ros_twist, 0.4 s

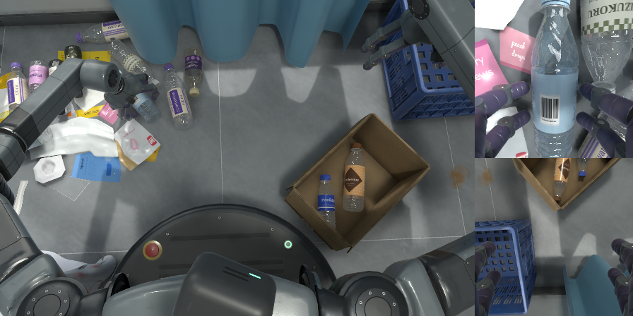R 603 -451 416, 0 0 -100, 0 100 0, 151, tips 22 -87 176, 22 87 176, -22 87 176, -22 -87 176. L 674 257 33, 13 -16 -98, 59 -78 21, 66, tips 22 43 176, 22 -42 176, -22 -42 176, -22 42 175. Camera 147 -39 1291, 25 -1 -97, -4 -100 0

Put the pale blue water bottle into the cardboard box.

right_twist: {linear: {x: 0.000, y: 0.000, z: 0.000}, angular: {x: 0.00, y: 0.00, z: 0.00}}
right_gripper: {position: 0.151}
right_thumb: {thumb_x: 0.000, thumb_y: 0.000, thumb_z: 0.000}
right_index: {index_x: 0.000, index_y: 0.000, index_z: 0.000}
right_middle: {middle_x: 0.000, middle_y: 0.000, middle_z: 0.000}
right_ring: {ring_x: 0.000, ring_y: 0.000, ring_z: 0.000}
left_twist: {linear: {x: 0.000, y: -0.001, z: -0.003}, angular: {x: 0.00, y: 0.00, z: 0.00}}
left_gripper: {position: 0.057}
left_thumb: {thumb_x: 0.000, thumb_y: -0.011, thumb_z: 0.000}
left_index: {index_x: 0.000, index_y: 0.012, index_z: 0.000}
left_middle: {middle_x: 0.000, middle_y: 0.013, middle_z: 0.000}
left_ring: {ring_x: 0.000, ring_y: -0.011, ring_z: 0.000}
